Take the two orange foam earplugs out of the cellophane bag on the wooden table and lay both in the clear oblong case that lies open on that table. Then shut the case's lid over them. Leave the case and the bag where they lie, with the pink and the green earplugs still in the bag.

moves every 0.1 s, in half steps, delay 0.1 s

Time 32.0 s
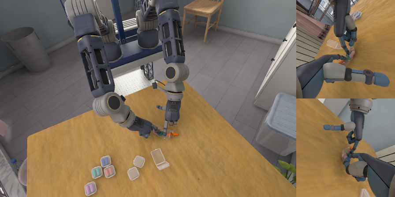C548 R483643329498600501599502483000t528565579i524594601m504534554r491532550e439550394 L509644341500600503516497599075t568523579i526405601m504467554r491468550e506547429

Ri499495502 L513498502
Ri499494502
Ri499493502 L501500501
hold
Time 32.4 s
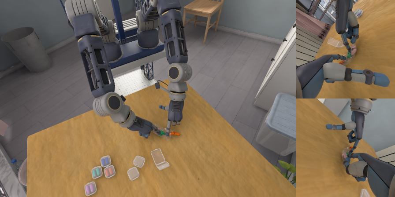C548 R483643329498600501599502483000t528565579i524594601m504534554r491532550e439550394 L511644341500600503516497599074t568523579i526406601m504467554r491468550e508547429

Ri499494502
hold
Ri499494502
L499498499
L497494497
L497484497
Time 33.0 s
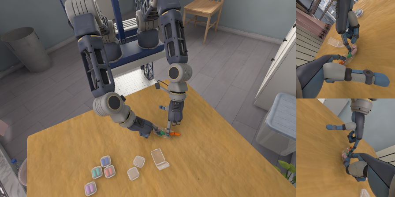C548 R483643329498600501599502483000t528565579i524592602m504534554r491532550e439550394 L511643340500600503516497599074t568523579i525407602m504467554r491468550e507547429

Ri500494502 L499476501
Ri500495502 L498478513
L496486520
L498492513
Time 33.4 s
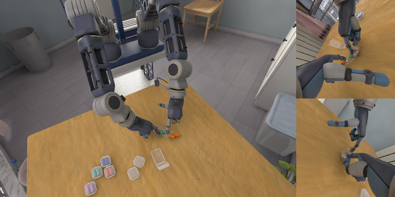C548 R483643329498600501599502483000t528565579i524591602m504534554r491532550e439550394 L511640342500600503516497599074t568523579i524407602m504467554r491468550e506545430

L500496506
hold
Ri500496501
L499500501
Ri500497501 L499506499
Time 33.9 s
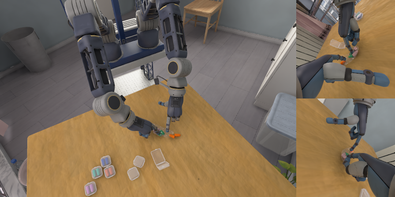C548 R483643329498600501599502483000t528565579i524591602m504534554r491532550e439550394 L511639343500600503516497599074t568523579i524407602m504467554r491468550e506544431

L499514496
L499516496
L501514499
L504508499
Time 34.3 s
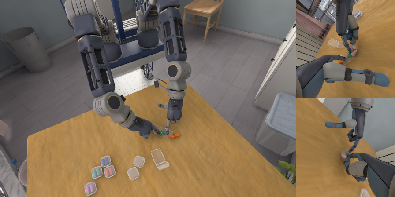C548 R483643329498600501599502483000t528565579i524592602m504534554r491532550e439550394 L510642342500600503516497599074t568523579i524407602m504467554r491468550e507546430

L509504497
L510502496
Ri499497501 L511500498
L513500496
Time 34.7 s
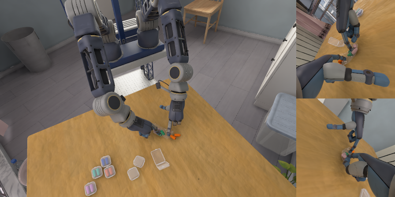C548 R483643329498600501599502483000t528565579i524592602m504534554r491532550e439550394 L512643341500600503516497599074t568523579i525407602m504467554r491468550e508547429

L513500496
hold
L504498502
Ri500496502 L501488501
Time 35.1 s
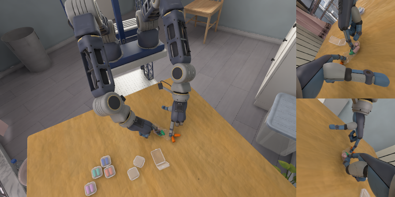C548 R483643329498600501599502483000t528565579i524593602m504534554r491532550e439550394 L514644340500600503517497599074t568523579i526407602m504467554r491468550e509548428

L500476503
L497466506
L497466508
L497476506
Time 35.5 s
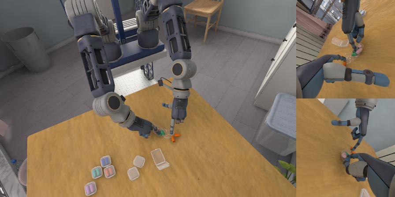C548 R483643329498600501599502483000t528565579i524592602m504534554r491532550e439550394 L514639341500600503516497599074t568523579i524407602m504467554r491468550e508546430

hold
L499498501
hold
L503496503500502500500
R497500503i499496501 L518482508500508500500
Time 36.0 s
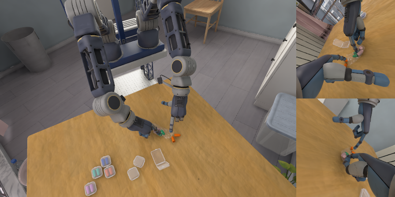C548 R483643329498600501599502483000t528565579i524592602m504534554r491532550e439550394 L514637341500600503516497599074t568523579i524407602m504467554r491468550e507544431

R498492504 L536468510499514499500
R498488504 L557466515497520500500
R499486501i500499500 L571474518499524501500
R500484503i500502499 L584484520499526501500e563520512
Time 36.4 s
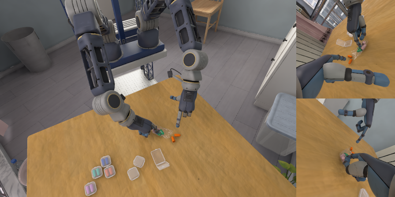C548 R482642329497600501599503483000t528565579i523589603m504534554r491532550e439549395 L524631343501600502528498596074t568523579i524407602m504467554r491468550e513543434

R501480501i501503499 L590490520499528501500e563528509
R504476499i501503499 L593492520499528501500e565536508
R507472496 L591490519499526501500e561542504
R510470496 L577492516499522501500
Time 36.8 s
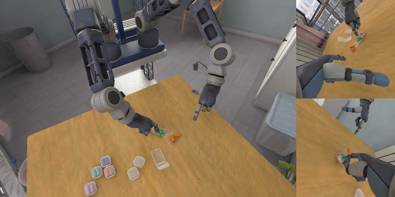C548 R483637329496600501599504483000t528565579i524592602m504534554r491532550e439547396 L543629347501600501547499588074t568523579i524407602m504467554r491468550e527548437

R510470496 L559494514499518501500
R506480497 L532496508
L510498505500504500500
hold
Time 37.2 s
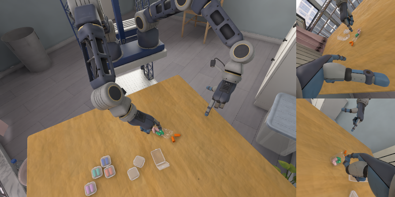C548 R485633328496600501599504483000t528565579i524592602m504534554r491532550e441546397 L554628349500600500557500582074t568523579i524407602m504467554r491468550e536555437

hold
hold
Rt500495507i498500501
Rt497477520i494499501m501501502r500500501
Rt491446527i491497502m501502505r500501503
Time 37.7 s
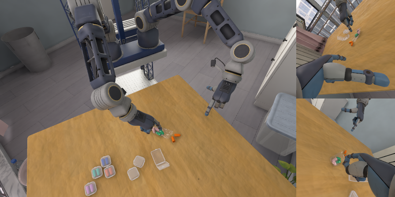C548 R485633328496600501599504483000t528564581i524593602m504534554r491532550e441546397 L554628349500600500557500582074t568523579i524407602m504467554r491468550e536556437

Rt489437517i492497501m501501506r500502505
Rt488448503i494497501m500501505r500502505
Rt492471496m500502504
Rt496487497
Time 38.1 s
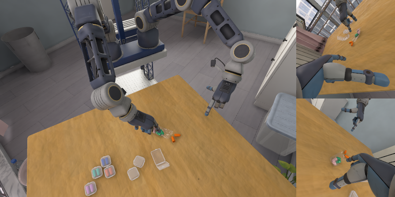C548 R485633328496600501599504483052t515498606i513590604m505535561r491534555e441546397 L554628349500600501557500582074t568523579i524407602m504467554r491468550e536556437

Rm500501501
R503498500t499507501i500495502
R519498496500496500500t500512501i500489501
R538498494499490501500t500514500i500489501 L500498500
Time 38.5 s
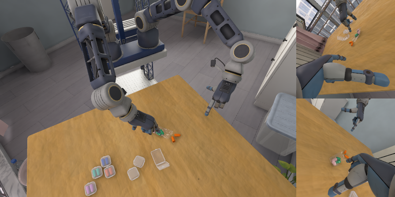C548 R486633328496600501599504484054t513495605i513586605m505537562r491534556e441546397 L554628349500600500557500582074t568523579i524407602m504467554r491468550e536556437

R557500494499486501500t500510500i500489500
R568502491500482503500t500511500i500489500
R574502489500480503500t500514500i500488500
R574500489500482503500t500512500i500489500
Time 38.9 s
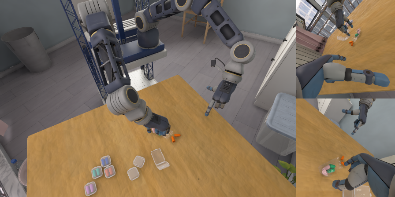C548 R497633326495600500600505494034t513508605i513572606m505537562r491534556e448552394 L554628349500600500557500582074t568523579i524407602m504467554r491468550e536556437

R563500491500486503500t500509500i500490500
R547500495500488500500t500501499i500495499m500500499r500500499
R524498497500494500500t500502500i500496500m500500501r501500500
R508498500t500502499i500496499m500499500
